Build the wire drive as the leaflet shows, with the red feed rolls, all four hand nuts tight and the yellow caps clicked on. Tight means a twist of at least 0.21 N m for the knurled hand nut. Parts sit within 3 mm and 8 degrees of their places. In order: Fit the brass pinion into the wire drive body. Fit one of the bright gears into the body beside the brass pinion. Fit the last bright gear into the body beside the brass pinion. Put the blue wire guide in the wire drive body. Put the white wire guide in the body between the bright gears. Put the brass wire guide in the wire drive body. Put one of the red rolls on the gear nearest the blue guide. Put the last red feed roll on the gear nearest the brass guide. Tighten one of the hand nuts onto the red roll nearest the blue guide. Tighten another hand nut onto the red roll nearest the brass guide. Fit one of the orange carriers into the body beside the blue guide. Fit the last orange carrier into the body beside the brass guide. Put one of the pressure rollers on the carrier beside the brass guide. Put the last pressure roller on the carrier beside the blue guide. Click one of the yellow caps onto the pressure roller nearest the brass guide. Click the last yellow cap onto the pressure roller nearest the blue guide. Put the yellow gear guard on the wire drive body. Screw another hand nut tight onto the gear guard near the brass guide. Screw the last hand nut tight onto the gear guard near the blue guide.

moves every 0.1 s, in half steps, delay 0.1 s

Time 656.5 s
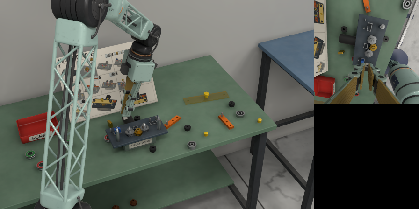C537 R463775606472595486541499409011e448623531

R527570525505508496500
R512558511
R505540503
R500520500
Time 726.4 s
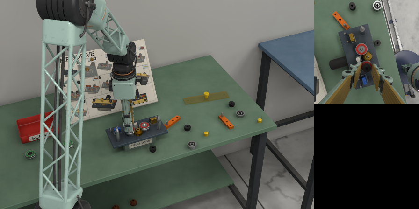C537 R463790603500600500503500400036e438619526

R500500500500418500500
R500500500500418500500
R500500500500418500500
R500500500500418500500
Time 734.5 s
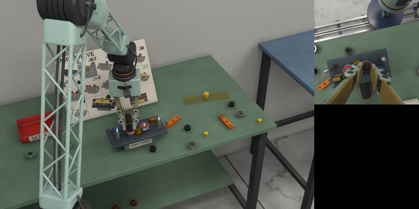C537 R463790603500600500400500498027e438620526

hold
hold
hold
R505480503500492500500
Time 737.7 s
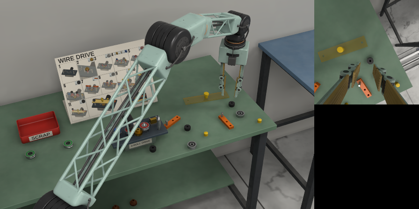C537 R575798663498600498598502478044e504681575

R513532508504488494500
R503518503503496495500
hold
hold
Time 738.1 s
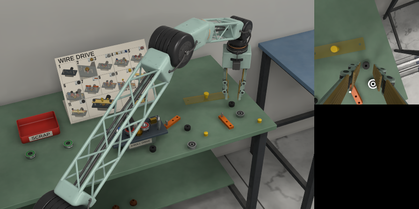C537 R578804665500600499599500488044e507687577

hold
R497512499502496499496
R495522497500494500494
R496532499500494500500
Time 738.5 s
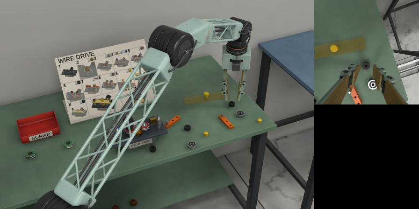C537 R578805665500600500599500489044e507686577

R498536501500496500504
R500530500
R500520500
R500508500
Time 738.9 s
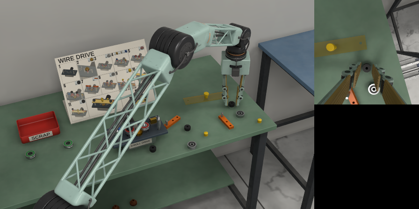C537 R578812665500600500600500492038e507688578

hold
hold
R500500500500500500462
hold
hold
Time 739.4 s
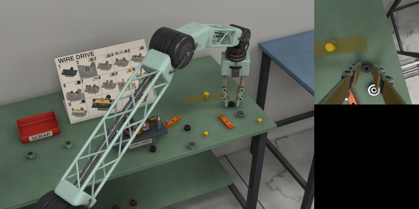C537 R578812665500600500600500492038e508689578

hold
hold
hold
hold
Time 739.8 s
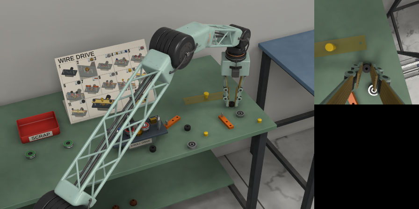C537 R578813665500600500600500492027e508689578

hold
R500478500
R497452499500498500500
R490422495500488500500
R477416488500476500500
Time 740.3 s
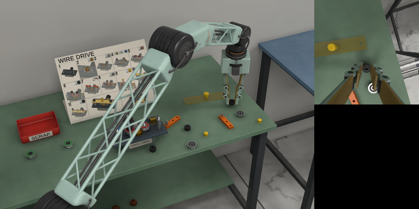C537 R577808664500600500600500492027e507686577

R453424473498460501500
R433442461498444501500
R420458454498438501500
R415464452497438503500
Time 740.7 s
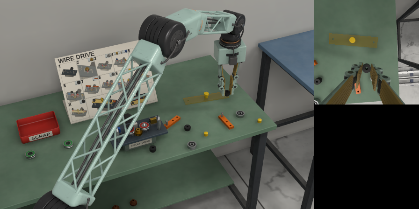C537 R568792659501600501598499521027e498671570

R413470452497438503500
R413474452495438504500
R414476450495438504500
R413478451497438503500
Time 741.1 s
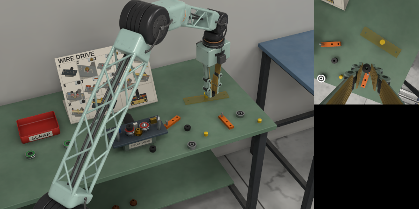C537 R550786649502600502577498563027e485653560

R411480451497438503500
R411482451497438503500
R413484451495436504500
R412484449495436504500
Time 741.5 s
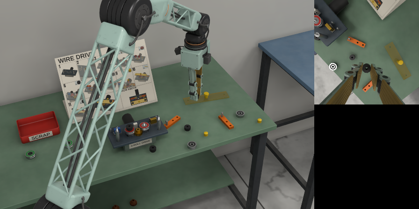C537 R531781639502600502540498592027e473640550

R413486451497438503500
R411488451497438503500
R411490451497438503500
R411492451497438503500
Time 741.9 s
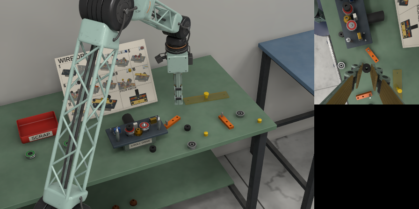C537 R512778628502600502494499600027e461631540

R412492449497438503500
R413496451497438503500
R413500451495438504500
R416506454495442504500
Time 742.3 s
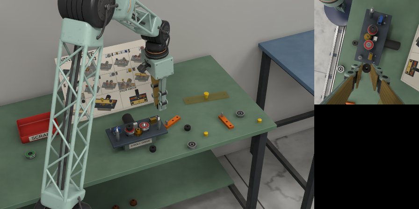C537 R493777617502600502449500586027e449623530

R436524464497456503500
R459542478497472505500
R480546492497488505500
R495536497
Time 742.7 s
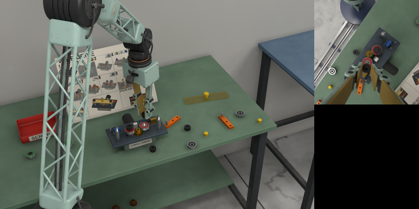C537 R478782609501600501423501564027e443620526

R500520500
hold
hold
hold
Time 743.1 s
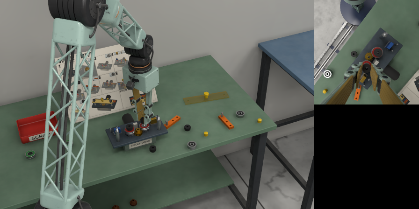C537 R478787609500600500422500563027e445622529

hold
R500502500
R500506500
R500510500
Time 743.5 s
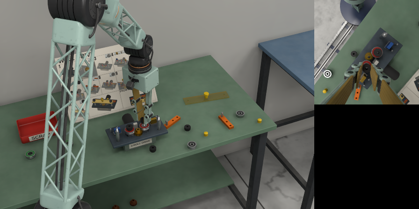C537 R478787609500600500422500563027e444622529

R500510500
R500510500
R500512500
R500510500
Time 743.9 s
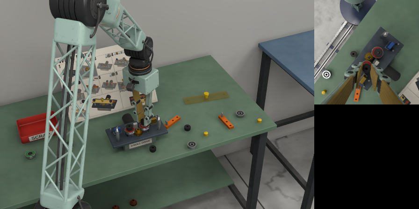C537 R478789609500600500422500563027e445622531

hold
R500500500
hold
hold
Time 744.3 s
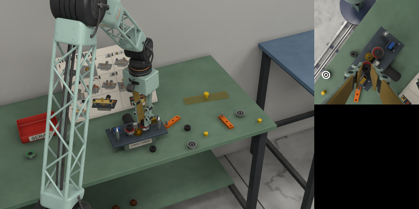C537 R478790609500600500422500563027e445623531

hold
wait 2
R500500500500532500500
R500500500500566500500
R500500500500578500500
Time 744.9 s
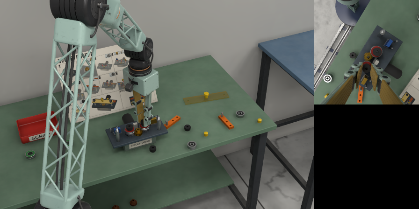C537 R478790609500600500434500575027e445623531

R500500500500578500500
R500500500500578500500
R500500500500578500500
R500500500500578500500
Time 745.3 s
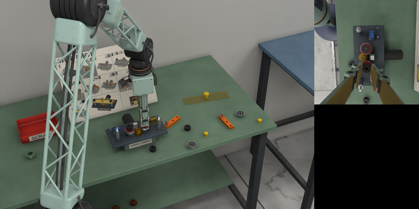C537 R478790609500600500487500599027e445623531

R500500500500580500500
R500500500500580500500
R500500500500578500500
R500500500500578500500
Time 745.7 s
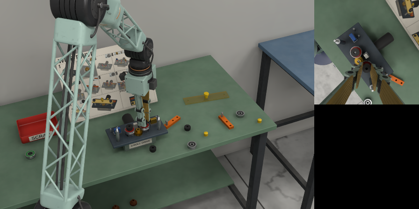C537 R478790609500600500545500589027e445623531

R500500500500578500500
R500500500500578500500
R500500500500578500500
R500500500500578500500
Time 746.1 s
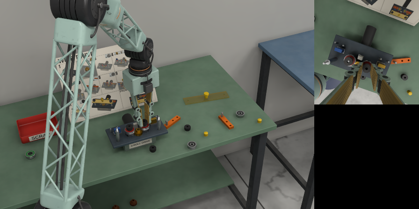C537 R478790609500600500588500548027e445623531

R500500500500580500500
R500500500500580500500
R499500498500578500500
R499500498500578500500
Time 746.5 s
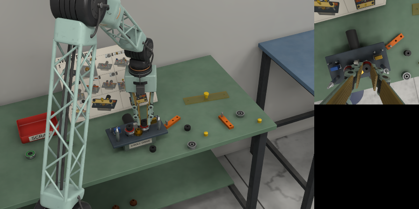C537 R478790609500600500600500490027e445623531

R500500500500580500500
R500500500500580500500
R500500500500578500500
R499500498500578500500
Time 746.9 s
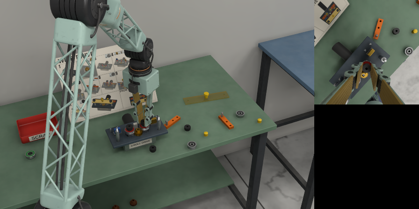C537 R478790609500600500577500436027e445623531

R500500500500578500500
R500500500500578500500
R500500500500578500500
R500500500500580500500
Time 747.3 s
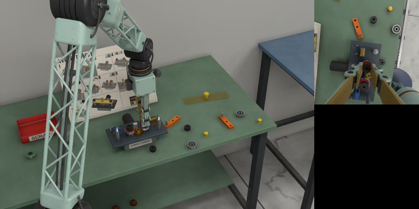C537 R478790609500600500528500404027e445623531

R500500500500580500500
R500500500500578500500
R500500500500578500500
R500500500500580500500
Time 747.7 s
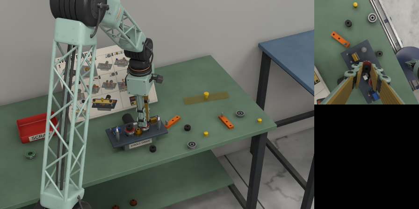C537 R478790609500600500469500405027e445623531

R500500500500580500500
R500500500500578500500
R500500500500578500500
R500500500500580500500
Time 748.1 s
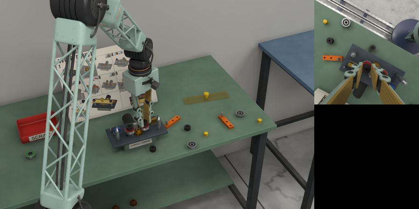C537 R478790609500600500421500439027e445623531

R500500500500580500500
R500500500500578500500
R500500500500572500500
R500500500500546500500
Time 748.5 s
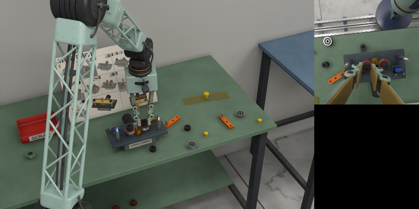C537 R478790609500600500400500494027e445623531

hold
hold
hold
R500500500500502500515
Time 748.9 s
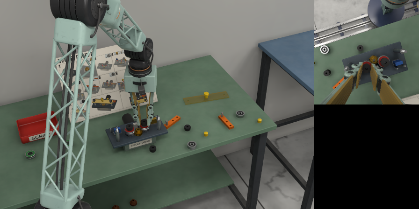C537 R478790609500600500400500508027e445623531

R500500500500502500509
hold
hold
hold
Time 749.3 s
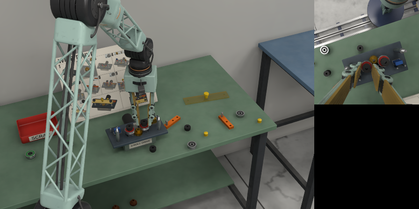C537 R478790609500600500400500509036e445623531

hold
R500500500500480500500
R500500500500448500500
R500500500500424500500
R500500500500418500500
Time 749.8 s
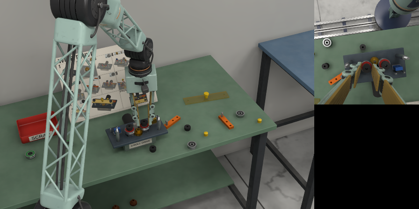C537 R478790609500600500401500483036e445623531

R500500500500416500500
R500500500500418500500
R500500500501418502500
R500500500501418502500
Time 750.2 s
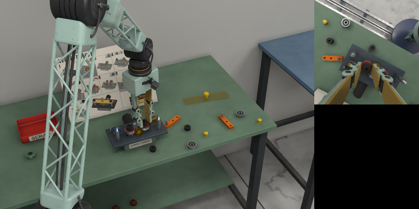C537 R478790609500600500430500428036e445623531

R500500500500418500500
R500500500500418500500
R500500500500416500500
R500500500500416500500
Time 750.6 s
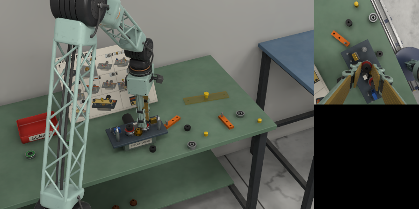C537 R478790609500600500486500401036e445623531

R500500500500418500500
R500500500500418500500
R500500500500418500500
R500500500500418500500
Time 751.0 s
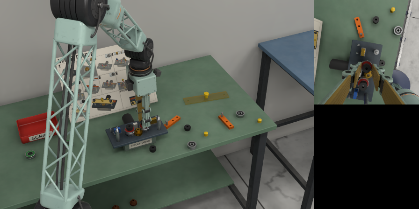C537 R478790609500600500547500412036e445623531

R500500500500418500500
R500500500500416500500
R500500500500416500500
R500500500500418500500
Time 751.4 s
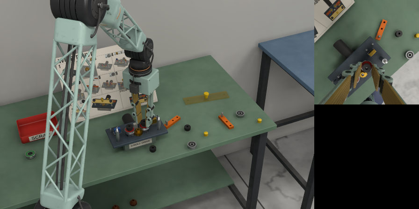C537 R478790609500600500590500456036e445623531

R500500500500418500500
R500500500500418500500
R500500500500416500500
R500500500500416500500
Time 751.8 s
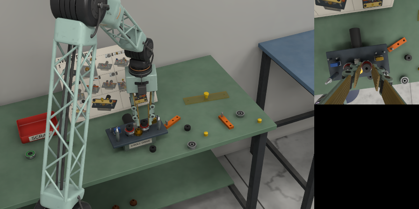C537 R478790609500600500599500517036e445623531

R500500500500418500500
R500500500500418500500
R500500500500418500500
R500500500500418500500
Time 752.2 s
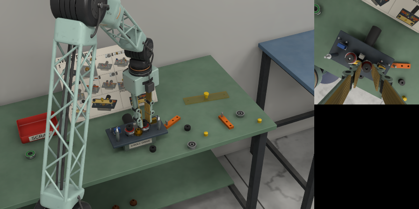C537 R478790609500600500570500572036e445623531

R500500500500418500500
R500500500500418500500
R500500500500416500500
R500500500500418500500
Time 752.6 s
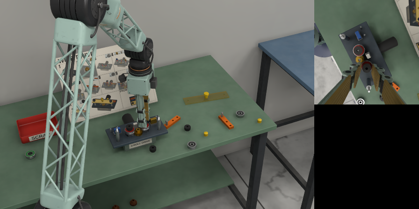C537 R478790609500600500514500599036e445623531

R500500500500418500500
R500500500500418500500
R500500500500418500500
R500500500500416500500
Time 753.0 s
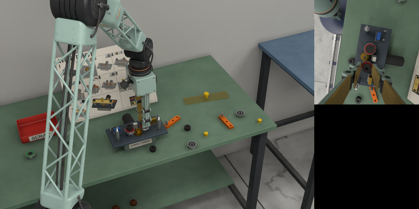C537 R478790609500600500453500588036e445623531

R500500500500436500500
R500500500500470500500
hold
hold
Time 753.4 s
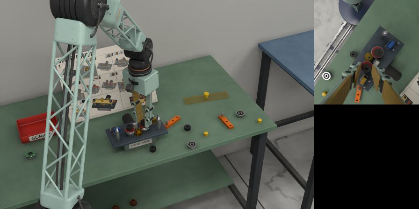C537 R478790609500600500424500565036e445623531

R500500500501502502464
hold
R500500500500500500500
hold
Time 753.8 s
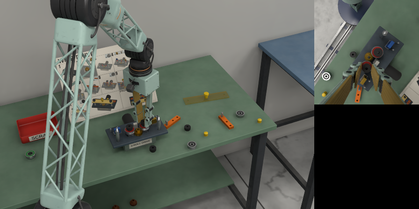C537 R478790609500600500424500566028e445623531

hold
hold
R500500500500518500500
R500500500500550500500
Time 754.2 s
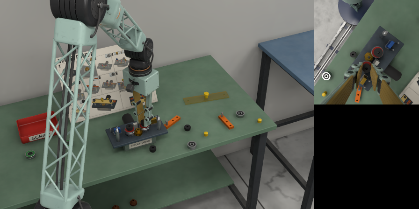C537 R478790609500600500425500566027e445623531

R500500500500572500500
R500500500500578500500
R500500500500580500500
R500500500500580500500
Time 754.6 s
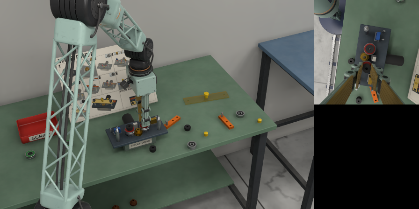C537 R478790609500600500469500595027e445623531

R500500500500578500500
R500500500500578500500
R500500500500578500500
R500500500500580500500
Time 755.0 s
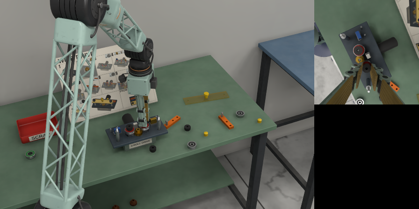C537 R478790609500600500528500596027e445623531

R500500500500580500500
R500500500500578500500
R500500500500578500500
R500500500500578500500
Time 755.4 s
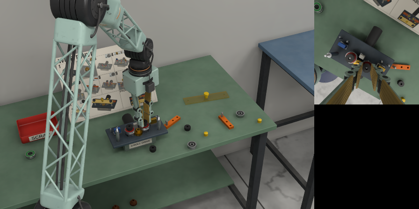C537 R478790609500600500577500563027e445623531

R500500500500578500500
R500500500500578500500
R500500500500580500500
R500500500500580500500
